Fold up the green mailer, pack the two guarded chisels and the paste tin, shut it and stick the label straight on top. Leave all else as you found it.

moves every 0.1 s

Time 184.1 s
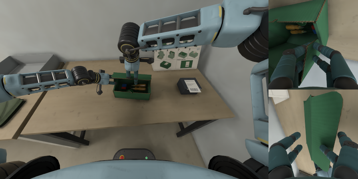C552 R501581344503590543493543410088t519463631i519566631m481524630r481463631e569513293 L469608353549569553413533537000t519506630i519491631m481490631r481505630e388547275 E500552

hold
hold
R501502499
hold
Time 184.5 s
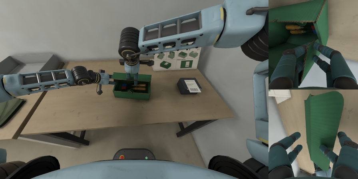C552 R501581343503589545493545411088t519463631i519566631m481524629r481463631e569512292 L469608353549569553413533537000t519506630i519491631m481490631r481505630e388547275 E500552

R501502499497500500500 Lt500496498i500513493m500512494r500493497
R501502501491500500500 Lt500499500i500499500m500499500r500501500
R502501502485500501500 Lt500502500i500498500m500498500r500502500
R502501503481500501500 Lt500504500i500496500m500496500r500504500
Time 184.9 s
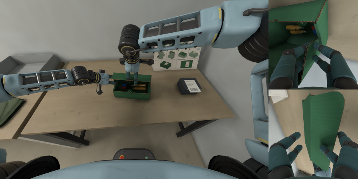C552 R501582344503592539493539408088t519463631i519566631m481525629r481463631e569514294 L469608353549569553413533537002t519507631i519489631m481488631r481506631e388547275 E500552

R501501503483500501500 Lt500511500i500491500m500491500r500513500
Rm500508501 L501499498t500513500i500489499m500489499r500513500
L501498490t500509500i500494499m500489499
Rm500508501 L501497475m500491499
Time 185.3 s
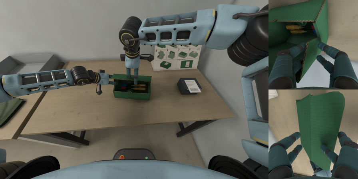C552 R501582344502597525493525404088t519463631i519566631m481526630r481463631e568518295 L469608353550569553414534537021t519518631i519481631m481481631r481517631e388547274 E500552

Rm500508501 L497496463m500493500
L491495457
Rm500505501 L480493466500503504500t500500501i500500501m500499501
Ri500499500m500503501 L468489484500509508500m500506501
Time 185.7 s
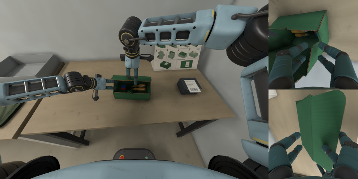C552 R501582344502597524493524403088t519463631i519567631m481529630r481463631e568518296 L467606341549569553413533538023t519520631i519480631m481473631r481520631e382548265 E500552

Ri500498500m500502501 L464486502500516515500e493489484
Rm500501501 L468485514500523520500m500506500
Rm500500501 L475485520501528524500
Ri500498501m500500501 L481485522501530525500
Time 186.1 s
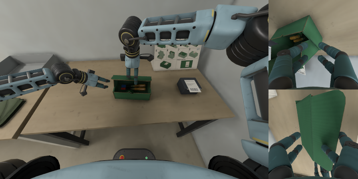C552 R501582344502597524493524403087t519463631i519566631m481528631r481463631e568518296 L456602344546578543419517556023t519520631i519480631m481479631r481520631e382545263 E500552

L484486523502531525500
L488487524504532525500
L491490525505533524500
L495492526506533522500
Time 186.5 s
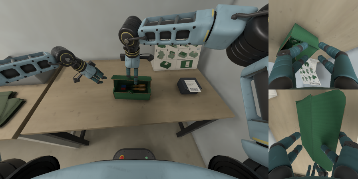C552 R501582344502597524493524403087t519463631i519566631m481527631r481463631e568518296 L451599351536588531441495581023t519520631i519480631m481480631r481520631e387540272 E500552

L498495527508534520500
L502498528509535518500
L506501529510536516500e526495528
L509503530510536515500e527500528
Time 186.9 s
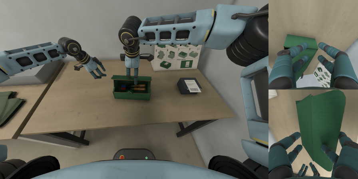C552 R501582344502597524493524403087t519463631i519566631m481527631r481463631e568518296 L450598360529592526479479595023t519520631i519480631m481480631r481520631e394539281 E500552

L511504531511537514500e528502527
L511505532511537513500e529506526
L512506532511537512500
L512506532511537512500
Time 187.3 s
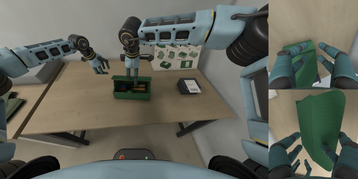C552 R501582344502597524493524403087t519463631i519566631m481527631r481463631e568518296 L453600370526593525522469592023t519520631i519480631m481480631r481520631e403540289 E500552

L513505531512537512500
L514506530512537512500
L517507528512537512500
L522509526511537512500
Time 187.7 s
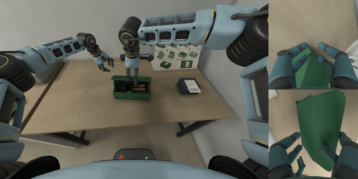C552 R501582344502597524493524403087t519463631i519566631m481527631r481463631e568518296 L457602381524594526561465571023t519520631i519480631m481480631r481520631e414543296 E500552

L531512521511537512500
L542517514511537512500
L553520507511537511500
L562523502511537511500
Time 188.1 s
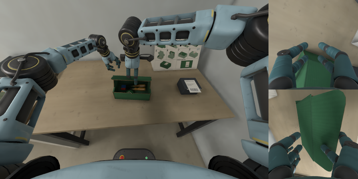C552 R501582344502597524493524403087t519463631i519566631m481527631r481463631e568518296 L467606386523594526585467541023t519520631i519480631m481480631r481520631e427548301 E500552

L566525499510537511500
L569526498510537511500
L558522497508531509500
L538514497
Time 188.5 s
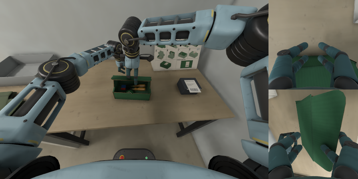C552 R501582344502597524493524403087t519463631i519566631m481527631r481463631e567518296 L489615387523594526597478495023t519520631i519480631m481480631r481520631e444553303 E500552

L518505497503509502500
L506501498
L501499498501501500500
hold
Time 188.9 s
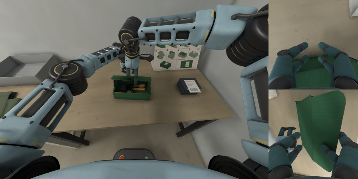C552 R501582344502597524493524403087t519463631i519566631m481527631r481463631e567518296 L494616387523594527597480487023t519520631i519480631m481480631r481520631e448554303 E500552

hold
R501500501497499500500 L499500495
R501501502494498501500 L498500492500499500500
R501501504491498501500 L498501489
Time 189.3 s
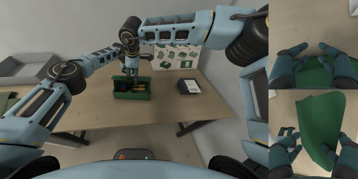C552 R501582344501598522493522403087t519463631i519566631m481527631r481463631e567519296 L494616386523594527597480487023t519520631i519480631m481480631r481520631e446554303 E500552

R501501504491498501500 L498501488500498500500
R501501503 L498501488
R501501501498499500500i500499500m500506500 L498501488
R500501498507500499500i500498501m500507500 L498500491
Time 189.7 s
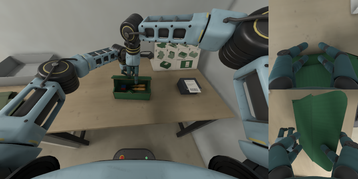C552 R501582345500599514495514401089t519463631i519567630m481527631r481463631e566521297 L493617383522594527597480489023t519520631i519480631m481480631r481520631e441552303 E500552

R500503495515500499500i500497502m500508501 L499500494
R500504492522500498500i500497502m500508501
R500504491525499499500
R500504492526499499500i500492503m500507501
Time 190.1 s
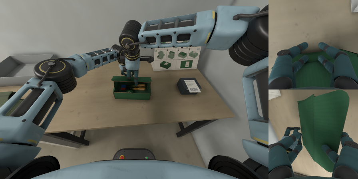C552 R501583344502594533495533406092t519462631i519571629m481530631r481463631e568516295 L493617382522594527597480489023t519520631i519480631m481480631r481520631e439552303 E500552

R500504493526499499500e497479487
R500504495526500499500
R499504496526500498500 Lr500500501
R499505499526500498500m500497500 Lm500501500
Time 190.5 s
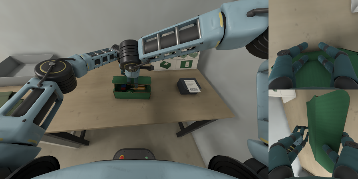C552 R501584343503582558496558418092t519463631i519571629m481532631r481463631e567510291 L493617382522594527597480489023t519520631i519480631m481480631r481520631e439552304 E500552

R499505502526499499500i500493503m500495500
R500508506524499499500m500493499
R500512509519499499500i500496502m500499500 L501500498500500500500
R501516511511500499500m500504501
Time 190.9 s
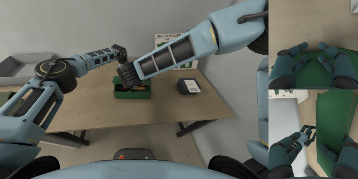C552 R501585344504565576497576435093t519462631i519571629m481522630r481463631e562508290 L493617382522593528597480489023t519520631i519480631m481480631r481520631e439552304 E500552

R501520512502500500500i500496502
R501522511495500500500e496512508
R501524510489500500500
R501525509485501500500 Lm500502500
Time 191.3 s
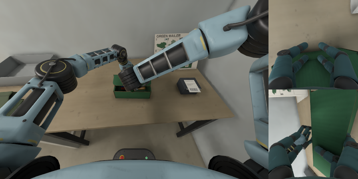C552 R501590346503567575497575434095t519463631i519574627m481509624r481463631e561510292 L493617383522593528597480489023t519520631i519480631m481479631r481519631e439552304 E500552

R501525508482501500500 Lm500502500r500501500
R501525508482501500500m500513507 Lm500503499
R501525507482501500500
R501524504484501500500
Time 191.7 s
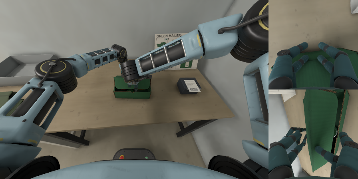C552 R501597347502580560496560420090t519463631i519569630m481514625r481463631e563515295 L493617382522593528597480489023t519520631i519480631m481480631r481519631e439552304 E500552

R501522501486501500500 Lm500502499r500501500
R501518498490501500500
hold
Lr500501500
